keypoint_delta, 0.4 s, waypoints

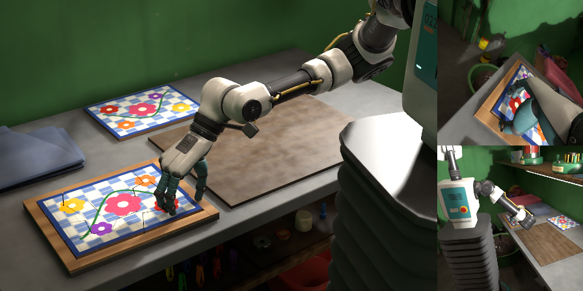R -76 711 1023, -6 100 -5, -75 -8 -66, 58, tips 14 10 124, 24 83 126, 7 83 125, -10 43 56, -22 41 51. Base. Camera 1599, 0 49 87, 100 1 0

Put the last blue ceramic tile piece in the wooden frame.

R501493501503501502495499495t500495500i500501500m500500500r500500500l500500500
